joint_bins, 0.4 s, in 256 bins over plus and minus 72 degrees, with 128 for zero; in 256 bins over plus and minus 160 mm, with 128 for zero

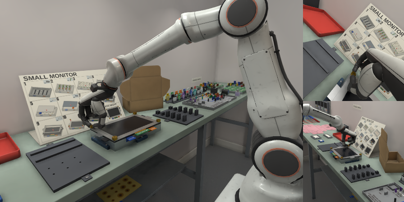R joints -14 13 102 -7 30 -7, 684 184 41, 4 2 -100, 97 24 4, 4, tips 25 48 154, 26 84 157, 9 64 89, -15 61 80, -31 59 72. Torso joints 355. Base. Camera 11 531 339, 66 -71 -25, -73 -68 -2

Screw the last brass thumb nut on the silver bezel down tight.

118 129 126 75 143 199 0 128 128 128 128 128 128 128 128 128 128 128 128 128 128 128 128 128 128 128
